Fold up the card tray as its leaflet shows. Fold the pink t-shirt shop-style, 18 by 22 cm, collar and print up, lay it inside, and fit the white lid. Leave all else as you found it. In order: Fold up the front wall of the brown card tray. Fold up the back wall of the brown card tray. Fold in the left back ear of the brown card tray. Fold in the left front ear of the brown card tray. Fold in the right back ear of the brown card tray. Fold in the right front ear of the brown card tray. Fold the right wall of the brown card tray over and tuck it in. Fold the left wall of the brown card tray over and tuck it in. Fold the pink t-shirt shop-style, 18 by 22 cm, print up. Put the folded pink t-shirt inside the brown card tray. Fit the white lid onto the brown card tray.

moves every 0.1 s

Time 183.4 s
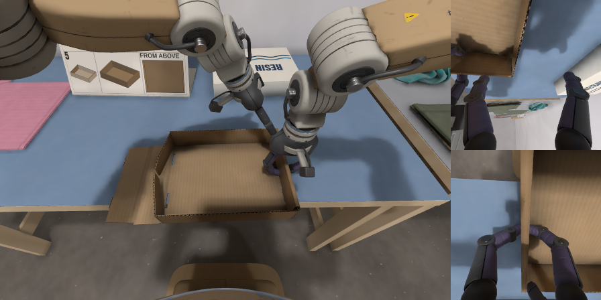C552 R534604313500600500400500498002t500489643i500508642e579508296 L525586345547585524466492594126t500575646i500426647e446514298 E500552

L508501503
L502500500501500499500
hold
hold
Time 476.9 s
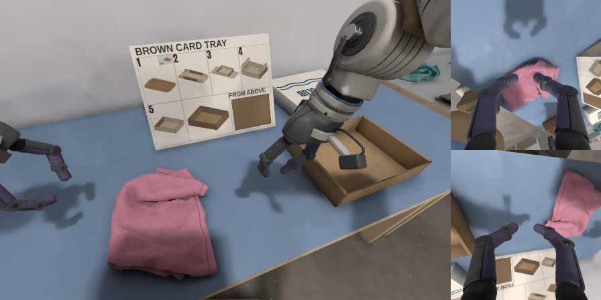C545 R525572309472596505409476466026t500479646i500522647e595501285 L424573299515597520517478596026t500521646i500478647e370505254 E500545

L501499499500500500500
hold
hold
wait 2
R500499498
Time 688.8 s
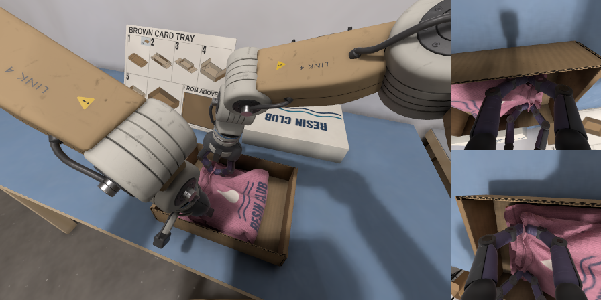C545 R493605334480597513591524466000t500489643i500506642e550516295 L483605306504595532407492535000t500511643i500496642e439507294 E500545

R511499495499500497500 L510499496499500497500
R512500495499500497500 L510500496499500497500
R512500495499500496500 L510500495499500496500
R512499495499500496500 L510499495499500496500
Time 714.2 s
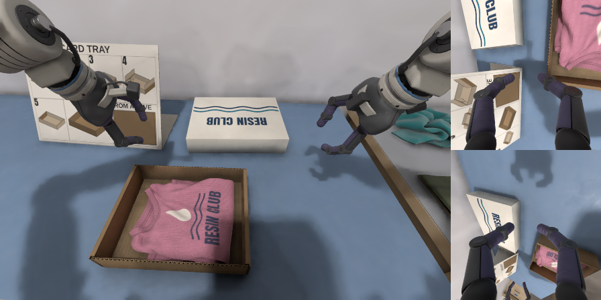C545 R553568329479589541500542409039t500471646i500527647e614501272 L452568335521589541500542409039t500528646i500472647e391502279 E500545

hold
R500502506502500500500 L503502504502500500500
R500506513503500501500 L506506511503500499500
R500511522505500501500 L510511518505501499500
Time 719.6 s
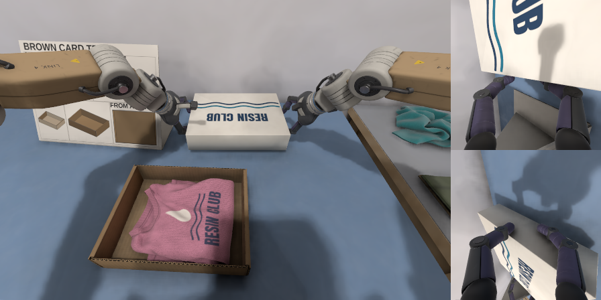C545 R549596382475576560500562421039t500472646i500528647e596527295 L469596382526576560500562421039t500528646i500472647e416528300 E500545

R497480496 L502480496
R497480494 L502480495
R497480493 L502481493
R497482492i500500499 L502482492
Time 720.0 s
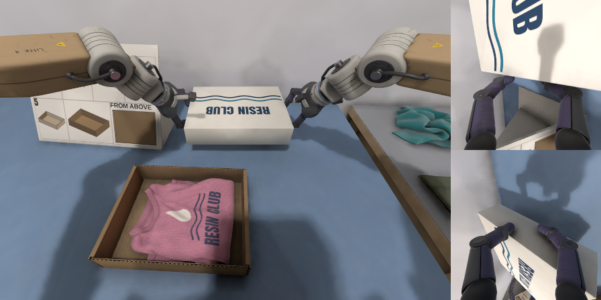C545 R549588380475576560500562421039t500472646i500528647e597523293 L469589381526576560500562421039t500528646i500472647e414523298 E500545

R496483490 L501482490i500498500
R496484488 L501484488
R497487485 L501487485
R496488483t500499499 L501488483i500499500
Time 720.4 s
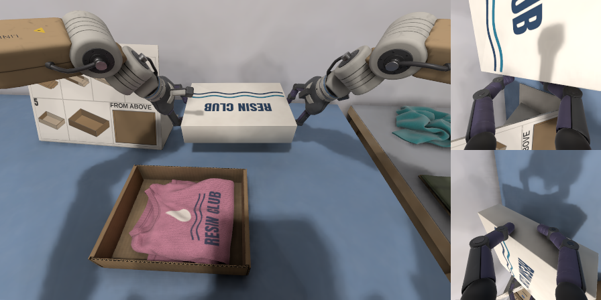C545 R549583375475576560500562421039t500472646i500528646e600519291 L468583376526576560500562421039t500528646i500472647e411520297 E500545

R496488483 L501488483t500501500
R497490485 L501490485
R497492488 L502492488
R497494492t500501500i500497500 L502493492500500500500
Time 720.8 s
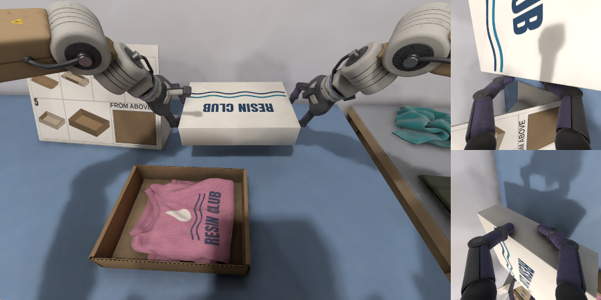C545 R548580370475576560500562421039t500471645i500527646e603517289 L468580370526576560500562422039t500529646i500472646e408517295 E500545

Rt500505499i500492498
Rt500509498i500487497 L502497497
R497498498t500508499i500490498
Rt500503500i500498500 Lt500499500i500499501
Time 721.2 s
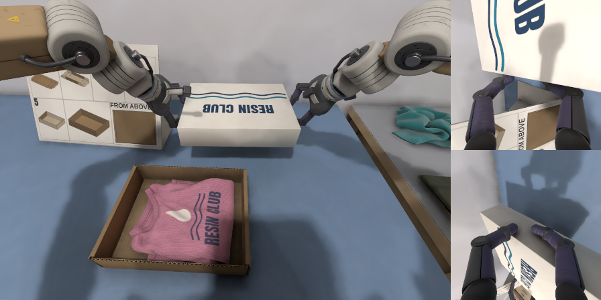C545 R548580370475576560499562421021t500478644i500516644e604516288 L468580370526576560500562421041t500530646i500472647e408517295 E500545

Rt500498501i500504501 L502498499 B498502499
Rt500497501i500506502 B491509498
Rt500497501i500506502 Lt500498500 B481519496
Rt500498501i500505501 B471528495
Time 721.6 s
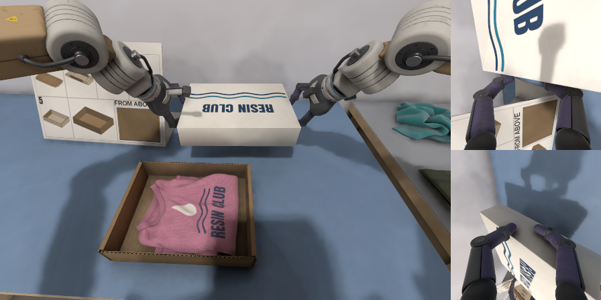C545 R548580369474576559499561421030t500475645i500522646e604516289 L468580369525576560500562421041t500529646i500471647e408516295 E500545

Rt500498500 Lt500498500 B464535494
Rt500498500i500503500 Li500501499 B460540492
Lt500498499 B458542492
B457541492
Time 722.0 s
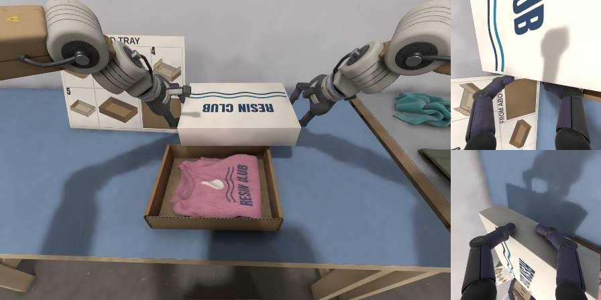C545 R548579369475576560500562421034t500474645i500525646e606516291 L468580370526576560500562422040t500529646i500472646e410517297 E500545

B461537493
B466533494
Li500501500 B475525496
Ri500501501 B484515497
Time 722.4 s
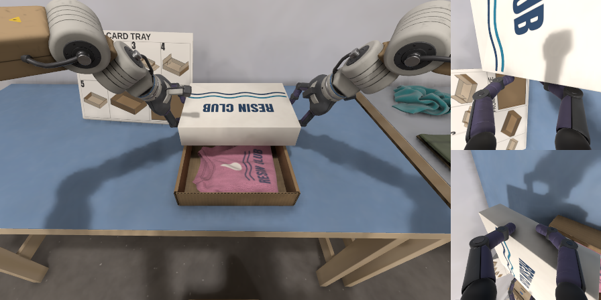C545 R549579370475576560500562421034t500474645i500525646e605516290 L468580371526576560500562422039t500528646i500472646e409517297 E500545

Lt500499500
Rt500499501
Ri500501500
hold
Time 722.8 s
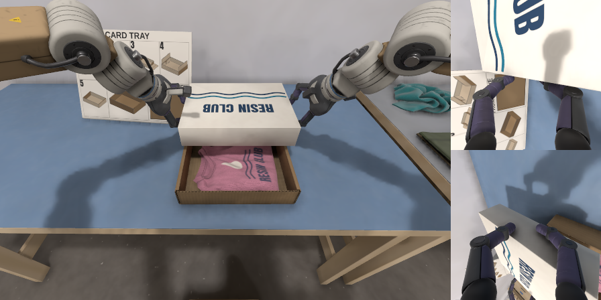C545 R548580370475576559500561421035t500474646i500526646e603516288 L468580370526576560500562421039t500528646i500472646e407517295 E500545

hold
hold
hold
L502498499
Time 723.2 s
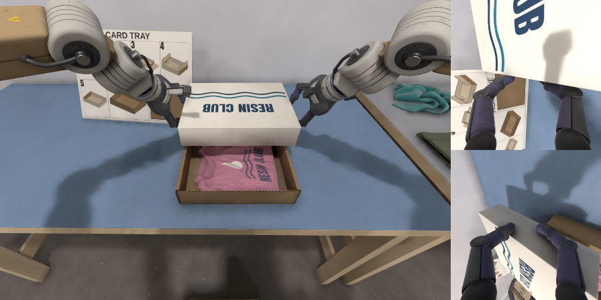C545 R548580370475576560500562421035t500473646i500526646e604516288 L468580370526576560500562421039t500528646i500472646e408517295 E500545

B493500500
Lt500499501i500501501 B480500500
B470500500
B467500500
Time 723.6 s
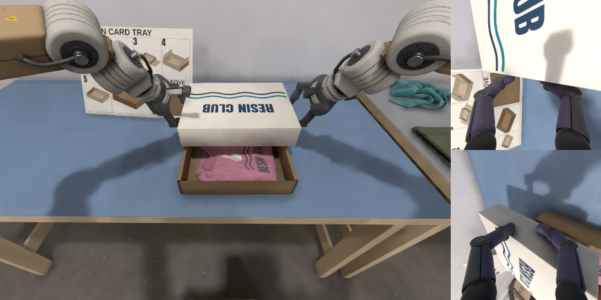C545 R548579369475576560500562421036t500473646i500526646e604516290 L468579369526576560500562422039t500528647i500473647e407516296 E500545

B476500500
hold
Lt500499499
Li500500499
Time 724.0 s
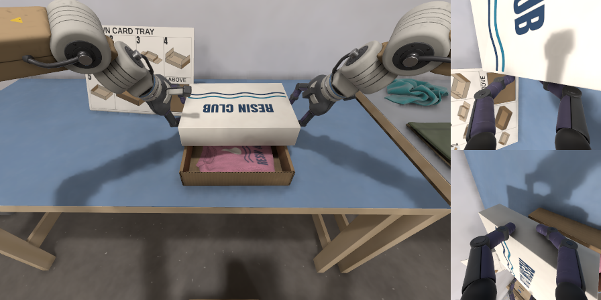C545 R548580370475576559500561421036t500473646i500526646e603516288 L468580370526576560500562421039t500528646i500473647e408517295 E500545

hold
hold
hold
hold
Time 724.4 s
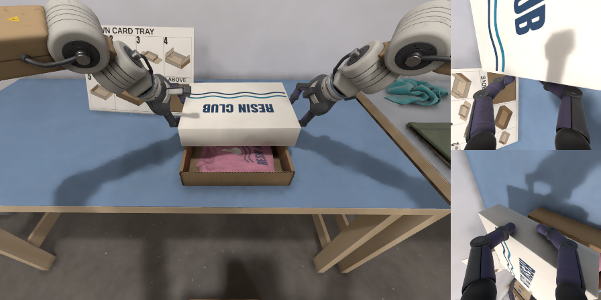C545 R548580370475576560500562421036t500473646i500526646e604516288 L468580370526576560500562422039t500528646i500473646e408517295 E500545

hold
Li500499500
hold
R497498497 L502498496
R497498493 L502498493
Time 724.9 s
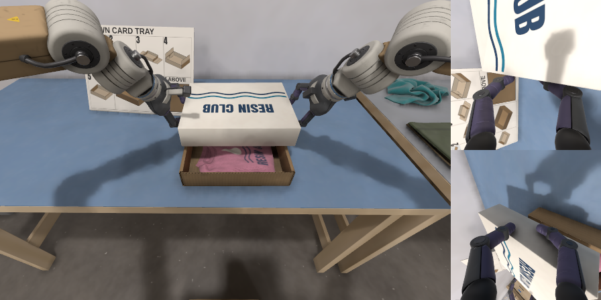C545 R548580369475576560500562421036t500473646i500526646e604516288 L468580370526576560500562421039t500528646i500472646e407517295 E500545

R497498489 L502498489
R497498484 L502499484i500499501
R497499481 L502499481t500500499
R497500480 L502499480
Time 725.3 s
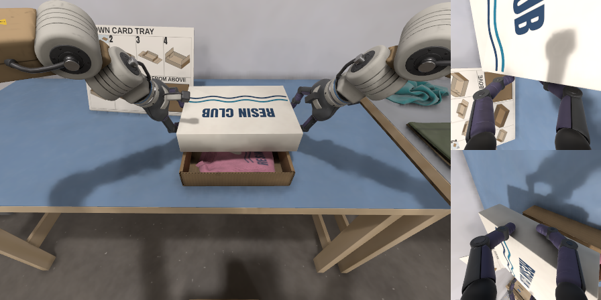C545 R548580364475576560500562421036t500473646i500526646e607516286 L468580364526576560500562422039t500528646i500472647e405516294 E500545

R497500480 L501500480
R497499480 L501499480t500501500
R497500480 L502500480t500501501
R498503481 L502503482
